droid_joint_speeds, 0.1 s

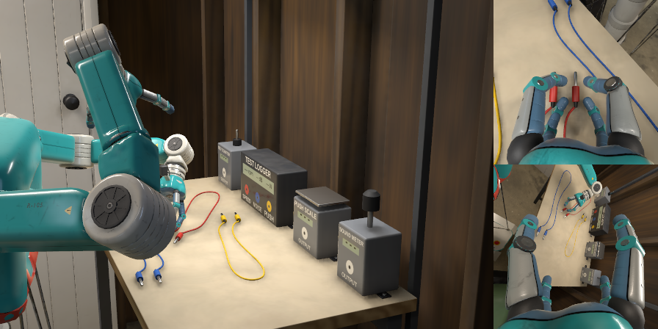R joints 84 55 -17 127 105 -82 104, 322 -81 396, 25 74 -62, 97 -18 18, 126, tips 0 -73 123, 72 0 123, 0 72 123, -72 0 123. L joints 35 64 -29 93 -65 92 -130, 402 305 39, -27 -65 -71, -85 -19 50, 37, tips 0 24 123, 26 0 123, 0 -26 123, -26 0 123. Torso joints 382. Base. Camera 294 -1260 632, 19 94 -27, 98 -20 0

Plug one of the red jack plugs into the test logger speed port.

[-0.01, 0.00, 0.00, 0.00, 0.00, 0.00, 0.00, 0.00, 0.000, 0.000, 0.000, 0.000, 0.000, 0.000, 0.000, 0.000, 0.000, 0.000, 0.000, 0.000, -0.05, -0.05, -0.04, -0.04, -0.07, -0.05, -0.06, 0.77, 0.000, -0.035, -0.010, -0.035, 0.000, -0.015, 0.000, 0.035, -0.015, 0.035, 0.000, -0.015, 0.000, 0.000, 0.000, 0.00]
